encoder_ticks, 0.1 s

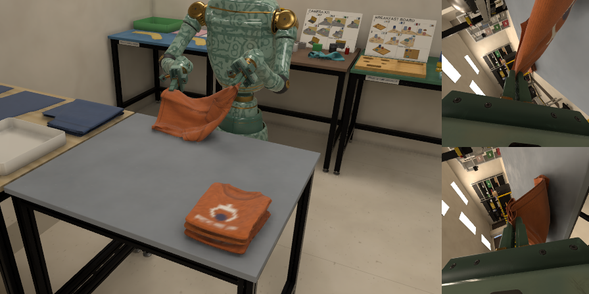R joints 46 20 -48 97 5 -53 -22, 665 -67 134, 93 27 -25, -26 1 -97, 4. L joints 38 8 -11 105 14 -69 -90, 682 231 214, 97 4 -26, -24 57 -79, 4. Torso joints 281. Base. Camera 2030 778 686, -81 -36 -45, -42 91 3
2572,2275,1497,3148,2101,1445,1800,4,2481,2144,1925,3245,2202,1265,1028,4,281,0,0,2048

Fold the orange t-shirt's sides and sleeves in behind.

2602,2276,1502,3167,2168,1393,1784,3,2497,2097,1966,3250,2182,1214,1087,0,281,0,0,2048
